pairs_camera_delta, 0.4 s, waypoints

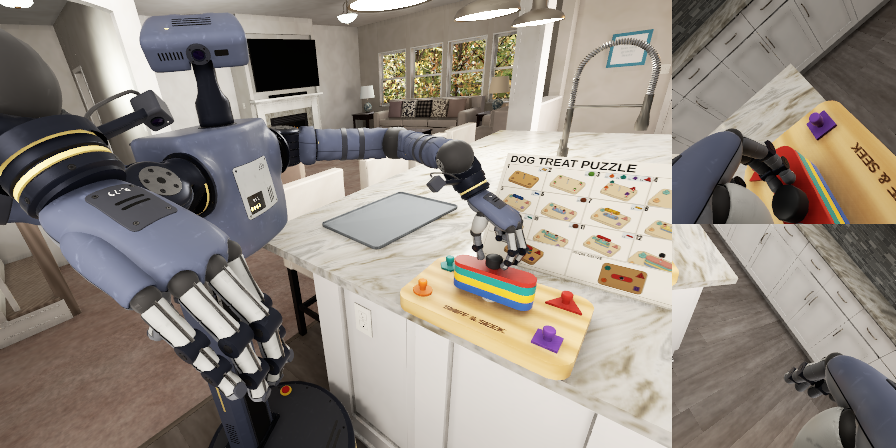R -97 92 254, 9 91 40, 94 6 -35, 96, tips 15 -12 123, 21 106 124, 4 106 125, -13 107 122, -28 104 102. L 324 70 661, 10 91 40, -67 -24 70, 36, tips 15 -22 124, 23 -72 125, 6 -72 125, -10 -41 65, -21 -39 58. Base. Camera 1409, -9 -91 -40

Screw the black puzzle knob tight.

R: position x=+0 y=+0 z=+0 | L: position x=+1 y=+0 z=-1 rotation rx=-4.5 ry=-43.2 rz=-18.9 grip=+1 thumb thumb_x=+0 thumb_y=+0 thumb_z=+0 index index_x=+0 index_y=+0 index_z=+0 middle middle_x=+0 middle_y=+1 middle_z=+0 ring ring_x=+0 ring_y=+1 ring_z=+1 little little_x=+0 little_y=+0 little_z=+1 | base forward=+0 left=+0 turn_left=+0.0
